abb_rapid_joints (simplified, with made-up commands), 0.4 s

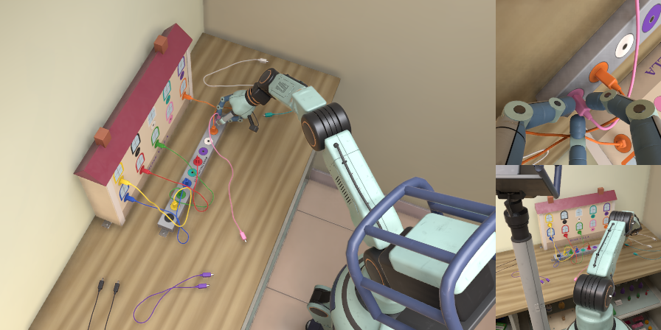R joints 44 65 58 58 48 -102, 596 -410 848, 59 21 -78, 73 25 63, 15, tips 0 -12 143, 16 8 145, -15 8 145. Torso joints 288. Base. Camera 195 581 2420, 14 -47 -87, -93 -36 4
MoveAbsJ [44.2,64.9,58.4,58.1,48.1,-101.8], v10, fine, tool0;
g_MoveTo 15.4;
Set_thumb [0.0,-12.3,143.5];
Set_index [16.2,8.4,144.8];
Set_middle [-14.8,7.5,144.9];
Set_torso [287.7];
Set_base [0.0,0.0,0.0];

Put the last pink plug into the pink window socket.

MoveAbsJ [44.9,62.2,61.5,58.3,48.2,-102.7], v50, fine, tool0;
g_MoveTo 24.4;
Set_thumb [0.0,-19.7,146.5];
Set_index [18.2,10.3,146.7];
Set_middle [-18.3,10.2,146.4];
